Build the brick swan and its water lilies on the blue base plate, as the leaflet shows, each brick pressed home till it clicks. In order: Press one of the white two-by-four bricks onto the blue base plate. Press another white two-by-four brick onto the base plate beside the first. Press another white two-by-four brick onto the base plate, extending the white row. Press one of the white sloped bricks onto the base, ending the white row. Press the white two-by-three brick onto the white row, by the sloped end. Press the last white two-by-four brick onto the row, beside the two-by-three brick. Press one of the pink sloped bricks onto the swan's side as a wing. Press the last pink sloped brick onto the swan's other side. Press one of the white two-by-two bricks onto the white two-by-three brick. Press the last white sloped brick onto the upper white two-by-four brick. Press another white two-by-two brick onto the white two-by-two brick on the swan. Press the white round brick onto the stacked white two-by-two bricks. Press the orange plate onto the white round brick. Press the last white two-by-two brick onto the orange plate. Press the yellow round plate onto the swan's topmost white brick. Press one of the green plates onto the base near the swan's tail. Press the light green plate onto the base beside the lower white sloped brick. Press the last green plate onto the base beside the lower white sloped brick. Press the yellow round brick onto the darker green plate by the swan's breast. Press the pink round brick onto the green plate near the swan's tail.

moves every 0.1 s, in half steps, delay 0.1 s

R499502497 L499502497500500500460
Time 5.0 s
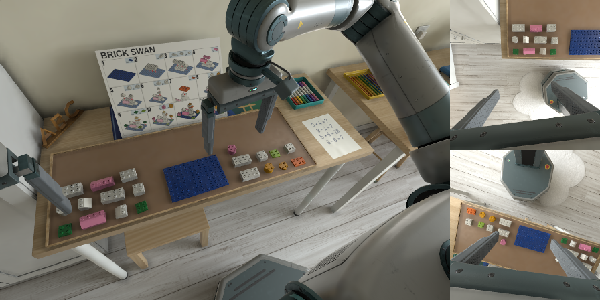C553 R514608336500600500414500449128e580553383 L425605281500600500586500551128e422564196

R491506516509502504500 L492518509500502500460
R479514549523504513500 L481540528500502500469e488488545
R463524586537506521500 L466572552500504500500
R449532616542506524500 L456594571500506500500
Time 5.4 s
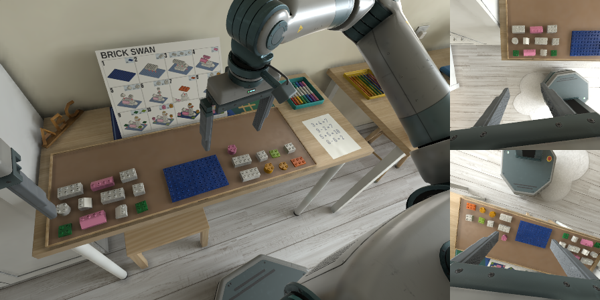C553 R512609341496600508413500450128e581553383 L423608284500600500587500550077e421564197

R443534628545508523500 L448608583502508501500
R440534636545508523500 L445612586502508501500
R440534636546508525500 L444614588502508501500e484484611
R442534637547508523500e516526516 L444614588502506501500e487488617
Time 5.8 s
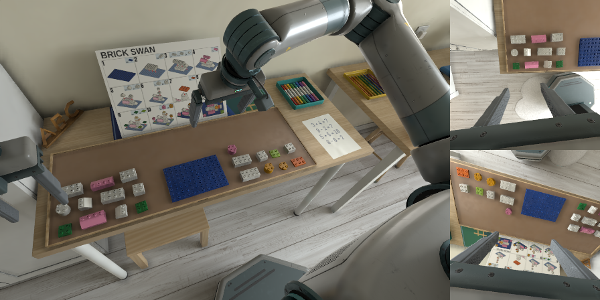C553 R503615364483593533411500455128e583554385 L415627298500600499589500546077e418564209

R443532636547508523500 L445614591503506502500e488496623
R443530636546510522500 L445614591503508502500e490508627
R448526625546508522500 L446614589504508501500e493520634
R454522609547506520500 L446614589504508501500
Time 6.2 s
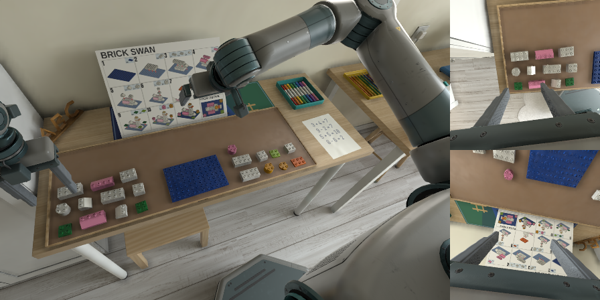C553 R493620388475578558408500460128e583558387 L405646315500600499591500542077e416564227

R468514575539504517500 L449604581503506502500
R481506538 L456590571503506502500e502556610
R492502512 L468564551e504548583
hold
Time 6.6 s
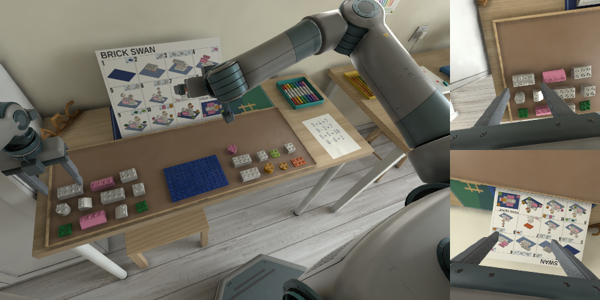C553 R488623402470562572407500462128e581563387 L397664329501600499592500538077e414571245

L494512508
L498500499
hold
hold
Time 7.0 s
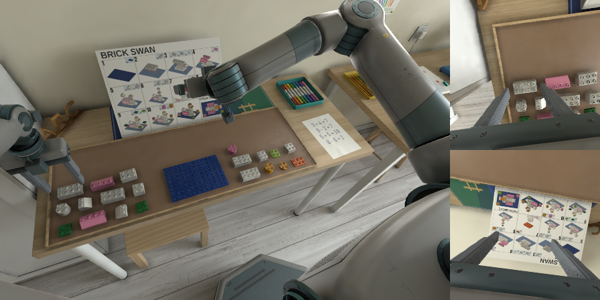C553 R487623401470562573408500462128e581563387 L396667331500600500592500538077e414575249

R499502497
hold
R499504494 L498504496
hold
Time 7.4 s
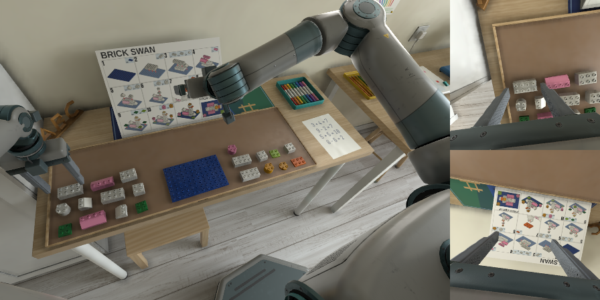C553 R488623401470562573408500462128e581563387 L396667331500600500592500538077e415575248

hold
hold
hold
R520526482483500493460
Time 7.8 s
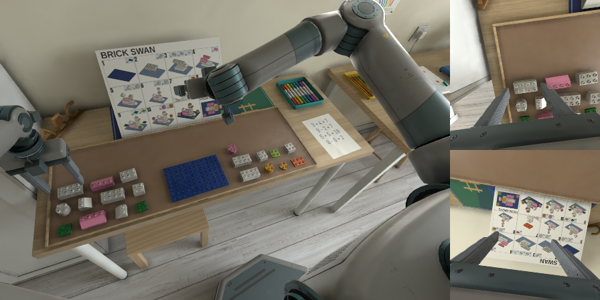C553 R487623401470562573408500462128e581563387 L395667331500600500592500538077e415575248

R542550463464500485460
R566576446450500478469
R581588435445500477500
R586596428445500477500
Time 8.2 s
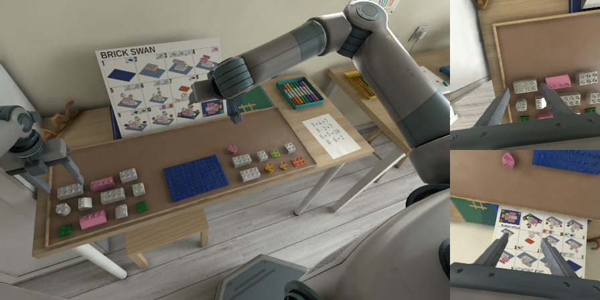C553 R495632395476578558408500462077e585565389 L396667331500600500592500538077e415575248

R591598424443500478500
R591596424444500476500
R592596423444500476500
R592596423444500476500
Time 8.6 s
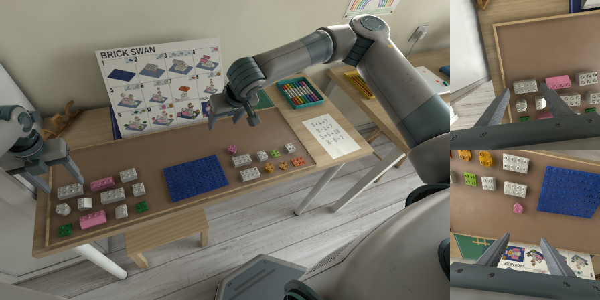C553 R511649383488595529408500462077e594574394 L395667331500600500592500538077e415575249

R590592426447500478500
R579580435463500484500
R564566449
R540540467
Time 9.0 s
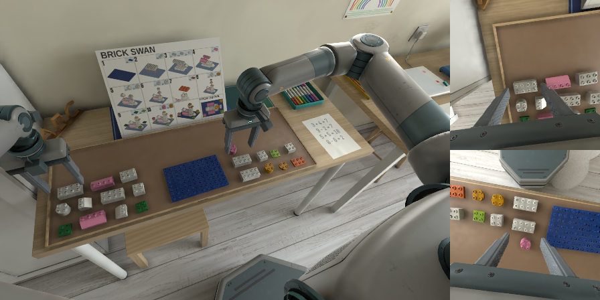C553 R526664371499600501408500462077e604587398 L396667331500600500592500538077e415575248

hold
hold
R499502497
hold
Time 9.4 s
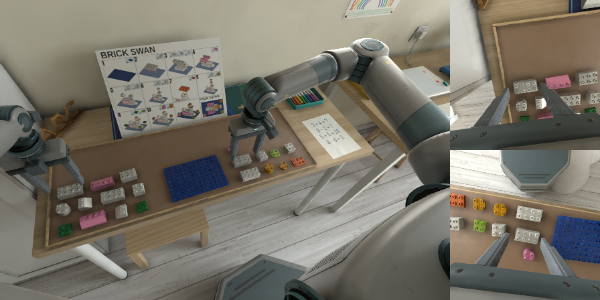C553 R530668368500600500408500462077e607590398 L395667331500600500592500538077e415575248

R499504497500502500500 L501506498
R496510495500506500500 L501528498
R491518492500508500500 L502550497
R491528492500508500500 L501554496
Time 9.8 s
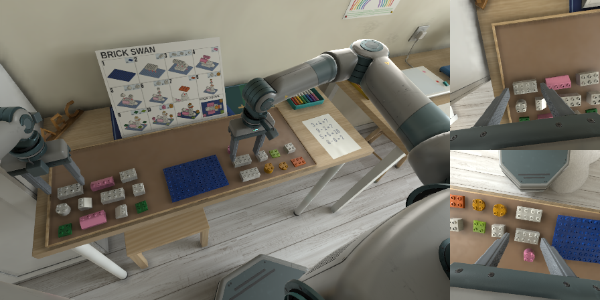C553 R530669368500600500407500464077e606591398 L396669331500600500592500538077e415576249

R495534494 L499540497
R499532494 L499520497
R501528496
R499516497
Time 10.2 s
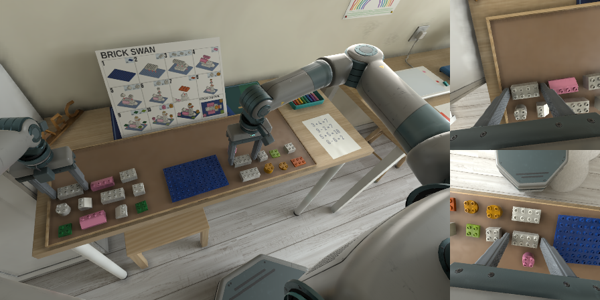C553 R529674367500600500406500466077e605594398 L396675331500600500592500538077e414579250

R499508497
hold
R499502497500500500475 L499502497500500500475
hold
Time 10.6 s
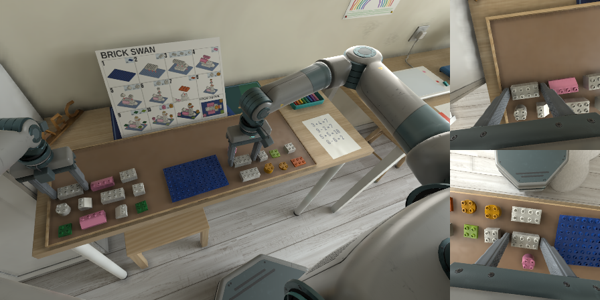C553 R529675367500600500406500466077e605595398 L396675331500600500592500538077e414580250

hold
hold
hold
hold
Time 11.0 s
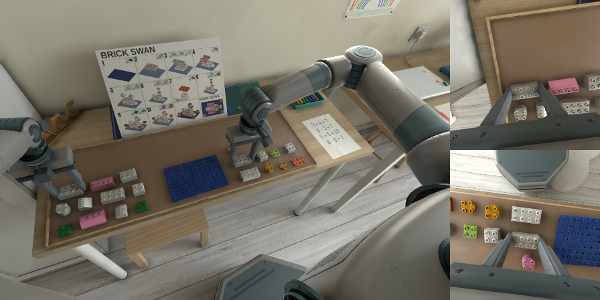C553 R529675368500600500406500466062e605595398 L396676331500600500592500538062e414580250

hold
hold
R498500496
hold
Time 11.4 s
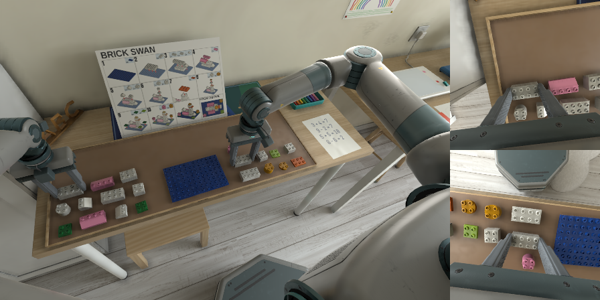C553 R529675368500600500406500466062e605595398 L396676331500600500592500538062e414580250

hold
R504472498500514500500e515478503 L504470498500502500500
R507448500500530500500 L516442499500508500500
R513440502500558500500 L553432507500526500500e509462516
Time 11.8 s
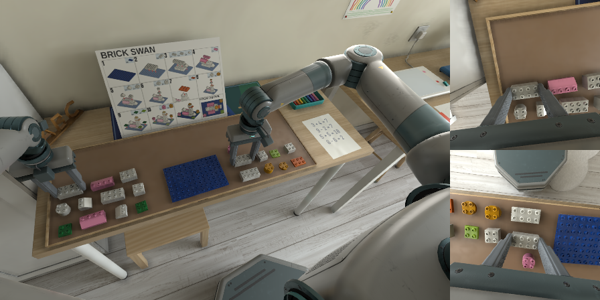C553 R529673368500600500405500470062e605595398 L396673331500600500593500538062e414579250

R518454502500578500500 L596448513500546500500e511462527
R518472505500592500500 L626472521500560500500e513466541
R520486506500596500500 L638488525500566500500
R520494506500598500500 L641498524498568499500
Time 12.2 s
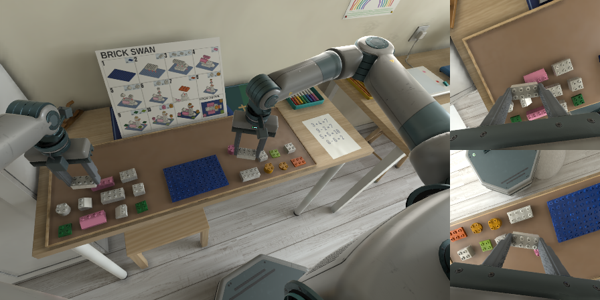C553 R532665369500600500401500517062e609588399 L413664334499600501599501511062e415573249

R520498506500598500500 L644502524498568499500
R519500504500598500500 L642502523499568497500e522488578
R519500504500596500500 L642502523499568497500e525486583
R518500502501586498500 L641500524501568498500e534484596
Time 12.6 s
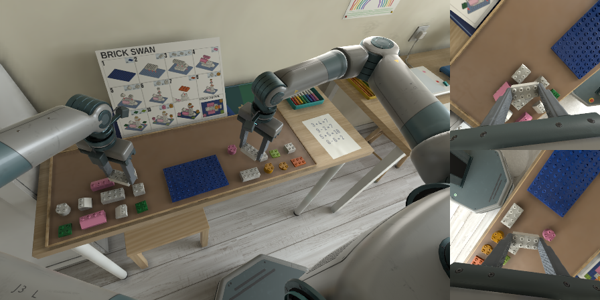C553 R536665370500600500428500570062e613588399 L438664339499600500595501470062e417570256

R515500503501572498500 L644502524501568498500
R507500500500546500500 L642502523501568498500
R503502499500522500500 L642504523499568497500e549496612
L641506524498568499500e558496617
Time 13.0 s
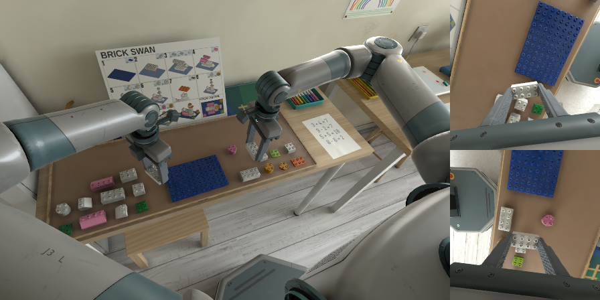C553 R538664371500600500461500592062e615589399 L463664344499600500575501433062e422568269

L637512524500566500500e564502619
L616528519501556498500e558518606
L586540513501542498500e549528587
R499500494 L548536504501524498500e534526560
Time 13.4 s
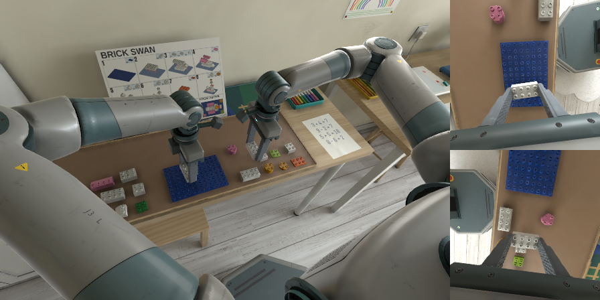C553 R538665372500600500462500592062e615589399 L486667348499600500544500410062e430567286

hold
hold
hold
hold
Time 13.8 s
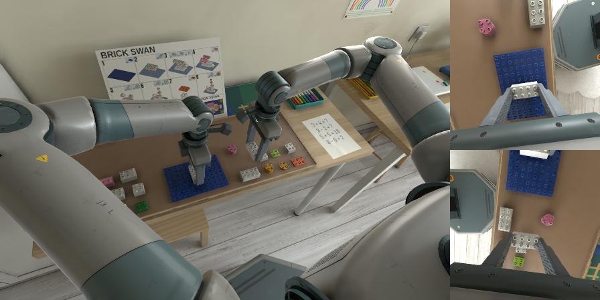C553 R538665371500600500462500592062e615589399 L490670349500600500538500407062e433570291

hold
hold
L499506502
L498510503
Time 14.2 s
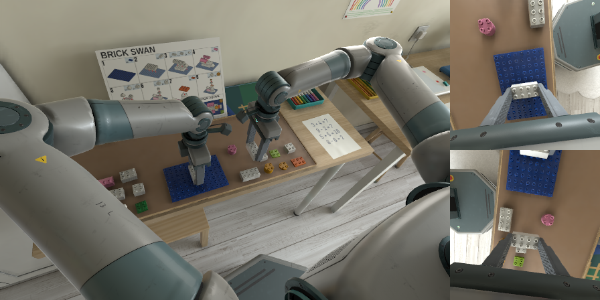C553 R538665371500600500462500592062e615589399 L490670349500600500538500407062e433570291

L498512503
L497512501
L498512499
L499514497
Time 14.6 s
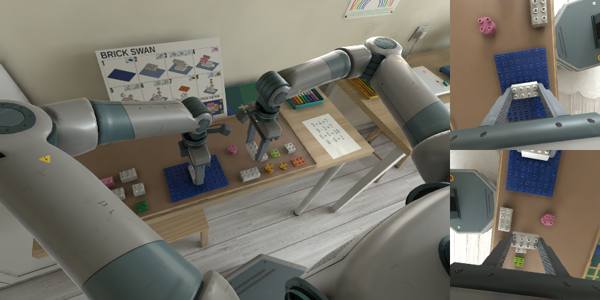C553 R538665371500600500462500592062e615589399 L490672350500600500538500407062e433571292

L499528497
L499542497
L499544497
L498536496
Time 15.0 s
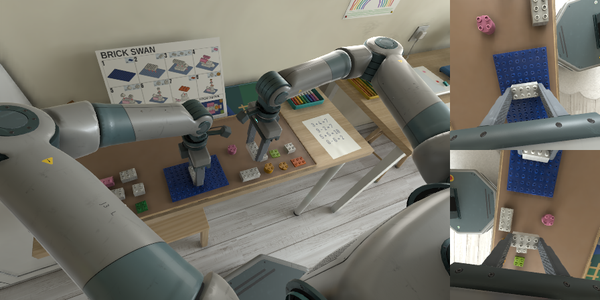C553 R538664371500600500462500592062e615589399 L490674350500600501538501407063e433573292

L498520496
L499502494
L499498494
hold
